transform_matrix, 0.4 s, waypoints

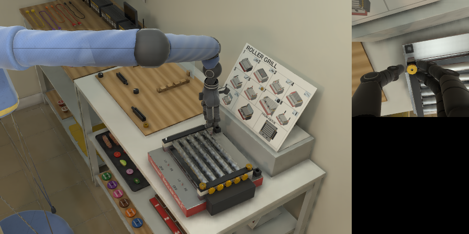R 825 -545 1019, 0 0 -100, -41 -91 0, 29, tips 0 -26 177, 15 25 178, -15 25 178. Base. Camera -151 -1535 2160, 48 61 -63, 78 -62 0
matrix: 0.913 -0.408 0.000 0.825 -0.408 -0.913 0.003 -0.545 -0.002 -0.003 -1.000 1.019; gripper: 0.029; thumb: 0.000 -0.026 0.177; index: 0.015 0.025 0.178; middle: -0.015 0.025 0.178
base: 0.000 0.000 0.000

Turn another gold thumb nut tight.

matrix: 0.963 0.271 0.003 0.824 0.271 -0.963 -0.001 -0.545 0.003 0.002 -1.000 1.020; index: 0.015 0.024 0.178; middle: -0.015 0.026 0.178
